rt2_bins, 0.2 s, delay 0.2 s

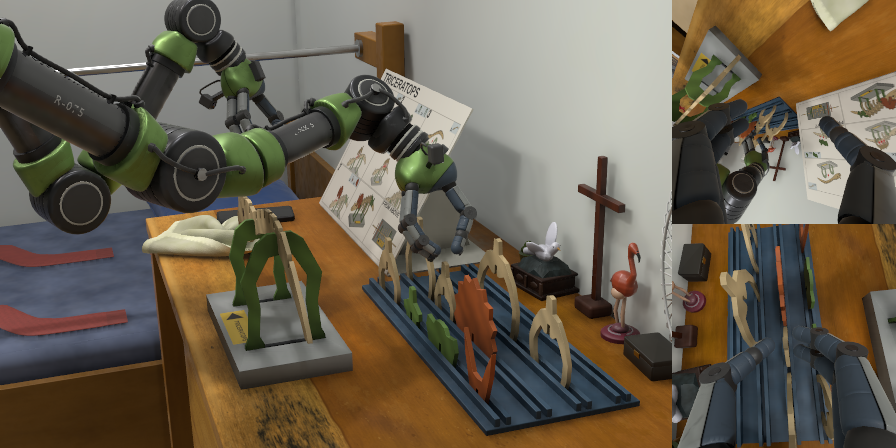R 714 -36 117, 0 -59 -81, -100 0 -1, 19, tips 0 -19 145, 12 18 147, -12 18 147. L 537 295 208, 23 -46 -86, 68 70 -20, 79, tips 0 49 145, 12 -48 147, -12 -47 147. Base. Camera 227 -1244 593, 25 91 -32, 96 -28 -4

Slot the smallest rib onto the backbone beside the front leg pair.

0 128 128 118 128 128 128 229 128 130 128 128 127 128 128 127 128 128 128 128 128 128 128 93 128 128 128 128 128 128 128 128 128 128 128 128
